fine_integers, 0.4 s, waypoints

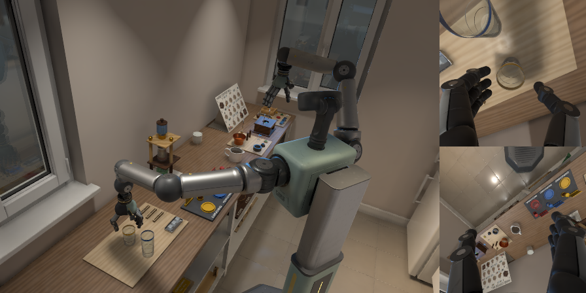R 525 -193 562, 0 0 -100, 0 100 0, 126, tips 0 -75 145, 23 74 147, 0 74 147, -23 74 147. L 410 674 124, 0 0 -100, 1 100 0, 75, tips 0 47 145, 23 -46 147, 0 -46 146, -23 -46 146. Base. Camera -645 906 1198, 72 -47 -52, -50 -86 9
52475,-19325,56188,-3,-31390,29,12610,0,-7530,14509,2303,7363,14674,0,7363,14674,-2303,7363,14674,40980,67416,12413,-232,-31408,-27,7528,0,4724,14485,2303,-4633,14673,0,-4574,14626,-2303,-4575,14607,0,0,0

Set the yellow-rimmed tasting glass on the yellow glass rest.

52489,-19321,56181,-3,-31387,23,12610,0,-7528,14510,2303,7360,14675,0,7360,14675,-2303,7360,14675,40772,67070,8914,-91,-31362,3,7597,0,4688,14483,2303,-4554,14592,0,-4610,14627,-2303,-4561,14608,6,1,2
